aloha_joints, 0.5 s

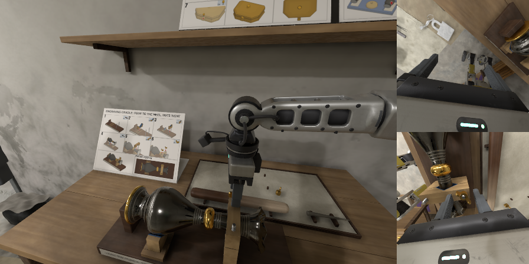R joints 114 43 -107 108 -74 84 -9, 419 -167 165, 1 1 -100, 94 -34 0, 48. L joints 148 57 -123 102 -59 102 -141, 380 300 308, 0 0 -100, 0 -100 0, 110. Torso joints 394. Base. Camera 131 -17 463, 90 -17 -39, -19 -98 0
[2.577, 1.002, -2.148, 1.784, -1.023, 1.772, -2.454, 1.00, 1.981, 0.753, -1.861, 1.882, -1.292, 1.472, -0.151, 0.44, 0.394, 0.000, 0.000, 0.000]

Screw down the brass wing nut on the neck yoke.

[2.579, 1.003, -2.147, 1.786, -1.023, 1.773, -2.453, 1.00, 1.964, 0.757, -1.839, 1.882, -1.299, 1.488, -0.347, 0.01, 0.394, 0.000, 0.000, 0.000]
